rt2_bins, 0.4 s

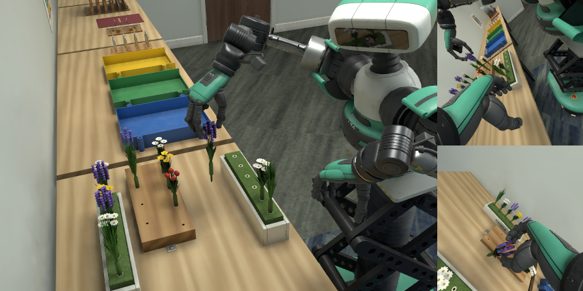R 524 -6 292, 1 0 -100, 94 33 1, 35, tips 15 20 124, 24 71 125, 7 71 125, -10 43 56, -22 42 51. L 308 288 230, 1 -1 -100, -25 97 -1, 68, tips 15 -5 124, 21 -88 125, 4 -88 126, -13 -89 121, -27 -88 109. Base. Camera 679 899 807, -16 -83 -53, -97 22 -5

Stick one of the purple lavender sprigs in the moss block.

0 61 124 118 127 127 128 200 128 128 128 128 128 128 128 128 128 128 128 128 128 128 128 128 128 128 128 128 128 73 128 128 128 128 128 128 128 128 128 128 128 128 128 128 128 128 128 128
